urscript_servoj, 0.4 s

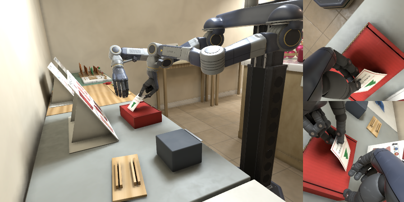R joints 21 76 -35 26 71 -96 -86, 641 -229 124, 0 0 -100, 11 99 0, 26, tips 15 26 124, 21 67 126, 4 67 126, -12 68 122, -28 70 109. L joints -19 79 -70 48 57 -86 -124, 577 -148 124, 78 -13 -62, 61 -5 79, 0, tips 15 -41 124, 23 -53 124, 6 -52 125, -10 -43 56, -22 -41 51. Torso joints 567. Base. Camera 892 770 397, -36 -89 -30, -92 39 -6
servoj([0.3613, 1.3269, -0.6081, 0.4509, 1.2439, -1.6698, -1.4943]) # right
rq_move(186) # right
set_thumb([0.015, 0.026, 0.124]) # right
set_index([0.021, 0.067, 0.126]) # right
set_middle([0.004, 0.067, 0.126]) # right
set_ring([-0.012, 0.068, 0.122]) # right
set_little([-0.028, 0.070, 0.109]) # right
servoj([-0.3262, 1.3735, -1.2262, 0.8384, 0.9952, -1.5038, -2.1699]) # left
rq_move(255) # left
set_thumb([0.015, -0.041, 0.124]) # left
set_index([0.023, -0.053, 0.124]) # left
set_middle([0.006, -0.052, 0.125]) # left
set_ring([-0.010, -0.043, 0.056]) # left
set_little([-0.022, -0.041, 0.051]) # left
set_torso([0.567])
set_base([0.000, 0.000, 0.0000])

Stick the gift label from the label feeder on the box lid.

servoj([0.3331, 1.2531, -0.6079, 0.5735, 1.2269, -1.6388, -1.4006]) # right
rq_move(185) # right
set_thumb([0.015, 0.026, 0.125]) # right
set_little([-0.028, 0.071, 0.109]) # right
servoj([-0.3250, 1.3332, -1.2336, 0.8524, 0.9871, -1.4921, -2.1636]) # left
set_thumb([0.016, -0.053, 0.120]) # left
set_index([0.022, -0.048, 0.123]) # left
set_middle([0.006, -0.047, 0.123]) # left
set_little([-0.021, -0.041, 0.052]) # left
set_base([0.000, 0.000, 0.0002])
